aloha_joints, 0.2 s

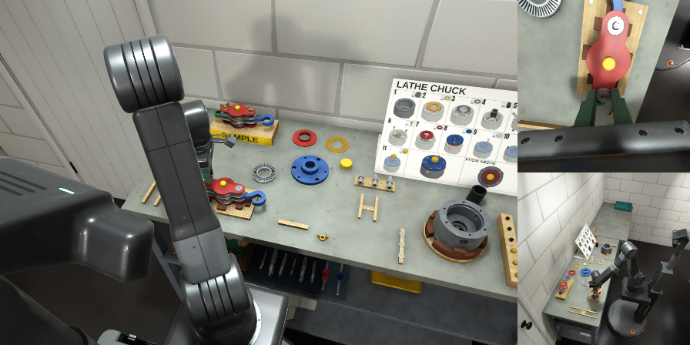R joints -35 31 102 0 47 -70, 431 179 112, 0 0 -100, -97 -25 0, 20. Torso joints 502. Base. Camera -203 -214 921, 63 23 -75, 28 -96 -7
[-0.608, 0.536, 1.784, -0.002, 0.825, -1.216, 0.19, 0.502, 0.000, 0.000, 0.000]

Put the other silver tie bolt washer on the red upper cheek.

[-0.620, 0.542, 1.776, 0.005, 0.823, -1.208, 0.10, 0.502, 0.000, 0.000, 0.000]
